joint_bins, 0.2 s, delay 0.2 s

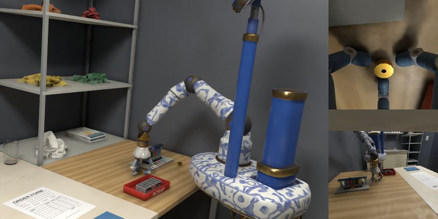R joints 3 63 38 99 -58 40 -100, 486 199 3, -1 0 -100, -98 22 1, 40, tips 0 -28 133, 24 14 133, -24 14 132. Torso joints 524. Base. Camera -920 1199 687, 77 -61 -19, -60 -79 10

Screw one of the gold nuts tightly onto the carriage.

128 128 128 128 128 128 128 53 128 133 128 125 126 128 131 125 128 128 128 128 128
